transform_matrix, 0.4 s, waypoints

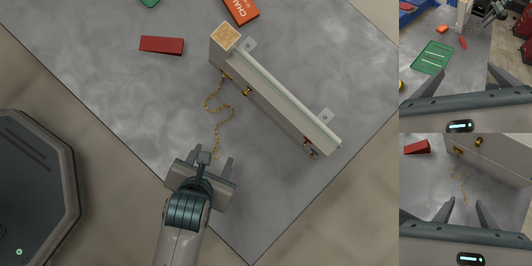R 486 -547 59, 48 11 -87, 21 -98 0, 62. L 612 26 213, -4 -76 -65, -92 -22 31, 128. Base. Camera 397 -580 1300, 9 7 -99, 59 -81 0
right matrix: 0.852 0.210 0.479 0.486 0.182 -0.978 0.105 -0.547 0.490 -0.003 -0.872 0.059; gripper: 0.062
left matrix: 0.378 -0.925 -0.039 0.612 -0.617 -0.221 -0.755 0.026 0.690 0.309 -0.654 0.213; gripper: 0.128
base: 0.000 0.000 0.000

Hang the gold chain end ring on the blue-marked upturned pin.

right matrix: 0.854 0.210 0.476 0.504 0.187 -0.978 0.096 -0.546 0.486 0.007 -0.874 0.015; gripper: 0.034
left matrix: 0.378 -0.925 -0.038 0.612 -0.618 -0.221 -0.754 0.027 0.689 0.309 -0.655 0.213
